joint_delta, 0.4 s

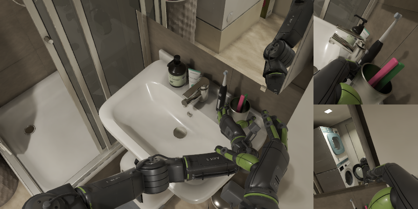R joints 90 34 -51 129 -137 78 -64, 448 5 1320, 39 82 -41, 91 -26 34, 96, tips 15 -12 123, 21 106 124, 4 106 125, -13 107 122, -28 104 102. L joints 60 -5 -57 38 -29 -84 170, 730 153 948, 92 17 -36, 18 -98 0, 87, tips 15 4 125, 21 -98 125, 4 -98 125, -12 -99 122, -28 -98 105. Torso joints 431. Camera 133 -117 1853, 37 46 -81, 71 -70 -7

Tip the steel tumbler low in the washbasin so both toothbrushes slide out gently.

R500500500500500499500500 L506495500483503510502495t500496500i500505500m500505500r500505500
